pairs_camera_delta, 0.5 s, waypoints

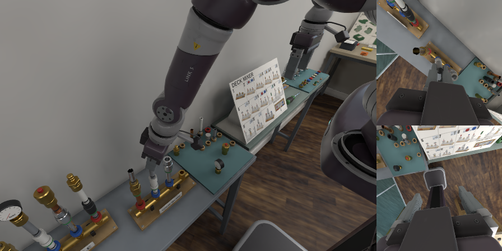R 371 -190 677, -1 76 65, 72 -45 53, 94. L -101 106 559, -30 67 68, 28 -62 73, 14. Base. Camera 677, 1 -76 -65

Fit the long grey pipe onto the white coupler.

R: position x=-1 y=+0 z=+0 rotation rx=+0.0 ry=+0.0 rz=-0.1 | L: position x=-1 y=-2 z=-2 rotation rx=+0.1 ry=+0.4 rz=-0.4 grip=-14 | base forward=+0 left=+0 turn_left=+0.0
